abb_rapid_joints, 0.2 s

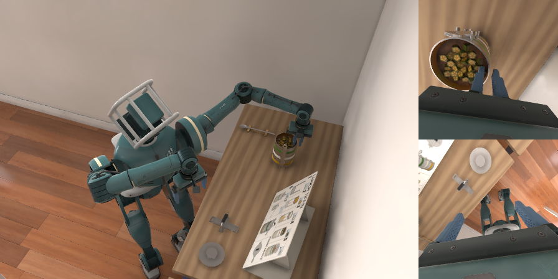R joints 135 10 -95 85 -46 97 -103, 351 24 328, 0 0 -100, 0 -100 0, 110. L joints 27 109 -35 73 109 -89 104, 283 676 143, 0 -2 -100, 75 66 -1, 17. Torso joints 353. Base. Camera 1081 -361 1527, -57 37 -74, 55 83 -1
T_ROB_R: MoveAbsJ [135.3,9.6,-94.7,85.3,-45.7,96.7,-103.4], vmax, fine, tool0;
T_ROB_R: g_MoveTo 110.0;
T_ROB_L: MoveAbsJ [26.7,108.7,-35.3,73.0,108.8,-88.5,104.0], vmax, fine, tool0;
T_ROB_L: g_MoveTo 17.3;
Set_torso [353.1];
Set_base [0.0,0.0,0.0];

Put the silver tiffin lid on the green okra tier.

T_ROB_L: MoveAbsJ [26.6,108.5,-35.1,72.8,108.7,-88.8,103.9], vmax, fine, tool0;
T_ROB_L: g_MoveTo 20.0;
Set_base [-0.1,-0.2,0.0];
